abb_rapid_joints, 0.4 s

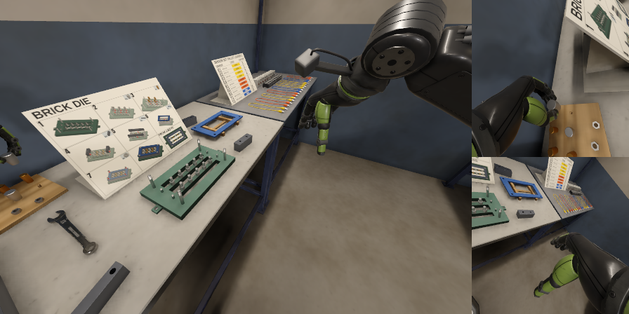R joints 111 48 -74 112 82 -98 61, 457 -181 231, 0 0 -100, 100 0 0, 96, tips 15 -12 123, 21 106 124, 4 106 125, -13 107 122, -28 104 102. L joints 102 74 -76 47 91 -77 -26, 484 658 147, 1 -1 -100, -100 -4 -1, 17, tips 15 -30 124, 24 -62 125, 6 -62 125, -10 -41 57, -21 -41 52. Torso joints 310. Base. Camera 108 2 441, 78 0 -62, 0 -100 0
T_ROB_R: MoveAbsJ [110.8,48.5,-73.8,111.9,81.6,-97.7,61.5], vmax, fine, tool0;
T_ROB_R: g_MoveTo 96.0;
T_ROB_R: Set_thumb [14.9,-12.0,123.1];
T_ROB_R: Set_index [21.1,105.6,124.2];
T_ROB_R: Set_middle [3.9,106.3,125.3];
T_ROB_R: Set_ring [-12.6,106.7,121.6];
T_ROB_R: Set_little [-28.1,104.3,102.2];
T_ROB_L: MoveAbsJ [101.6,73.6,-75.6,46.9,91.1,-77.2,-25.8], vmax, fine, tool0;
T_ROB_L: g_MoveTo 17.0;
T_ROB_L: Set_thumb [14.8,-30.1,124.2];
T_ROB_L: Set_index [23.9,-62.3,125.5];
T_ROB_L: Set_middle [5.9,-61.8,125.0];
T_ROB_L: Set_ring [-9.6,-40.8,57.2];
T_ROB_L: Set_little [-21.5,-41.0,51.9];
Set_torso [310.4];
Set_base [0.0,0.0,0.0];

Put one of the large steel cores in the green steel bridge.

T_ROB_R: MoveAbsJ [110.8,48.4,-73.8,112.0,81.6,-97.7,61.6], vmax, fine, tool0;
T_ROB_L: MoveAbsJ [111.5,80.7,-75.6,69.7,87.1,-87.8,-9.4], vmax, fine, tool0;
T_ROB_L: g_MoveTo 2.4;
T_ROB_L: Set_thumb [17.8,-51.0,117.2];
T_ROB_L: Set_index [22.0,-51.1,121.9];
T_ROB_L: Set_middle [5.8,-53.1,121.0];
T_ROB_L: Set_ring [-10.2,-41.4,56.6];
T_ROB_L: Set_little [-21.1,-40.9,51.8];
Set_base [0.0,-0.1,0.0];
